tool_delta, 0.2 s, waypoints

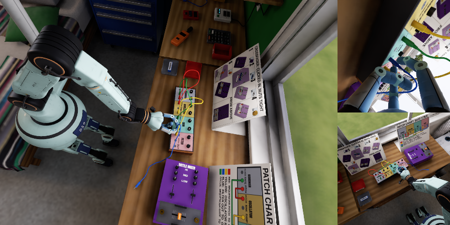R 80 799 293, 87 49 -10, 48 -87 -5, 25, tips 0 29 102, 15 8 147, -14 8 147. Base. Camera 1759, 6 90 42, 100 -6 0

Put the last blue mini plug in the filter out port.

R500494484500500500501t500500500i500500500m500500500 B500500500
